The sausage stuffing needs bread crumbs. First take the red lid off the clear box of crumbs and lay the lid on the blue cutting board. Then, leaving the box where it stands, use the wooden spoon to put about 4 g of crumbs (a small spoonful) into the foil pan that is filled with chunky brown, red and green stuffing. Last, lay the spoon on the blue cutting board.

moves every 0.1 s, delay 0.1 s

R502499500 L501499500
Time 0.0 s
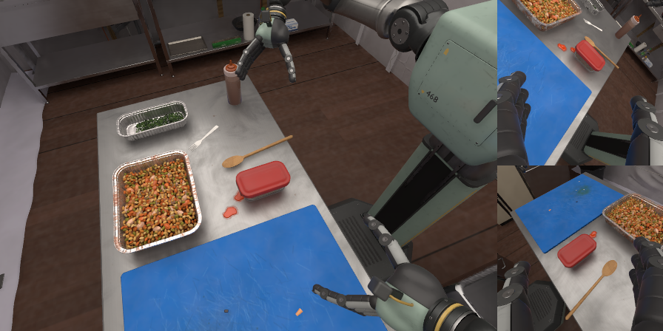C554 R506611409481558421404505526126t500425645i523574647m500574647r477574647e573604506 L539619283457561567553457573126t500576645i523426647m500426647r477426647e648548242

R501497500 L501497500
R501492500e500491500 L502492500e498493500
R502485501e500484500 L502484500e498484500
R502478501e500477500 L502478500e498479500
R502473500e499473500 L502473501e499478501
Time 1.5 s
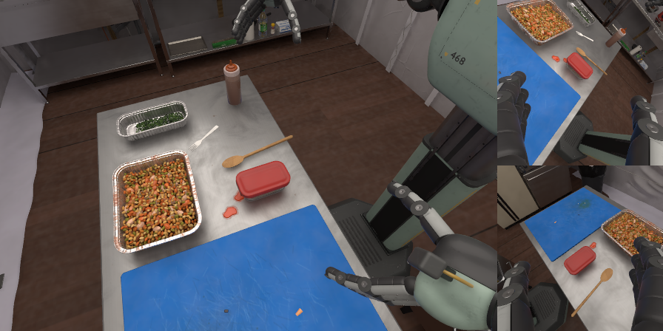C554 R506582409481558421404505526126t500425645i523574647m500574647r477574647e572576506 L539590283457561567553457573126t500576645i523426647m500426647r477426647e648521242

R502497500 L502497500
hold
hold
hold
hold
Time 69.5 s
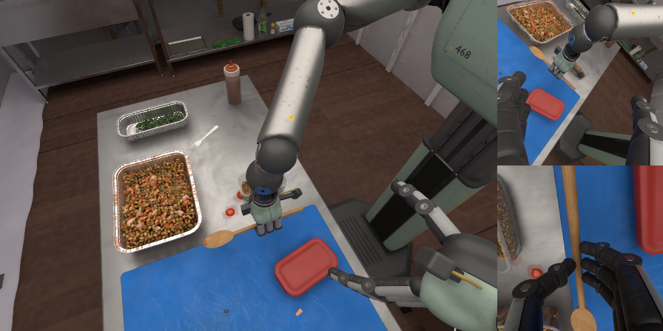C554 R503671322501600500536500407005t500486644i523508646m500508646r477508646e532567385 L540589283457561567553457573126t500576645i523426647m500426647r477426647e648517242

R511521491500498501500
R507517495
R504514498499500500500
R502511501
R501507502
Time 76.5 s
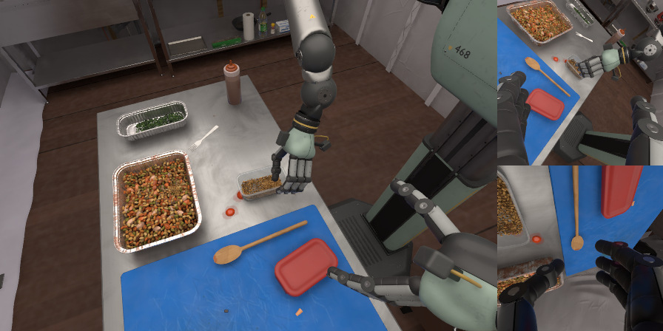C554 R514641338467582453543468416039t500470645i523527646m500528647r477528646e522557442 L539589283457561567553457573126t500576645i523426647m500426647r477426647e648517242

hold
hold
hold
hold
hold
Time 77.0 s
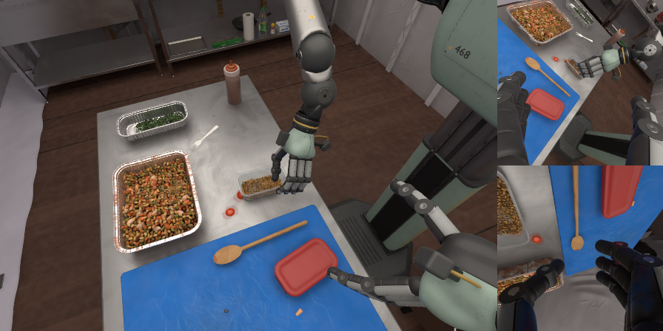C554 R514641338467582453543468416039t500470645i523527646m500528647r477528646e522557442 L539589283457561567553457573126t500576645i523426647m500426647r477426647e648517242

hold
hold
hold
hold
hold
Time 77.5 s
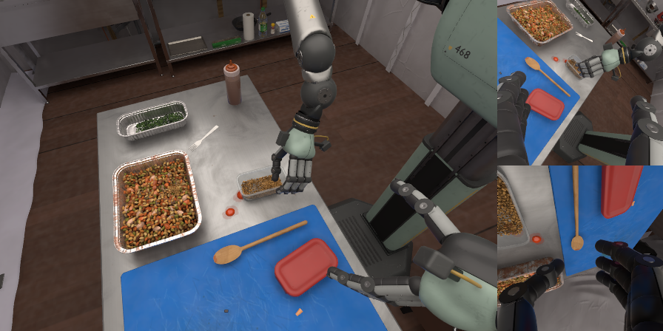C554 R514641338467582453543468416039t500470645i523527646m500528647r477528646e522557442 L539589283457561567553457573126t500576645i523426647m500426647r477426647e648517242

done
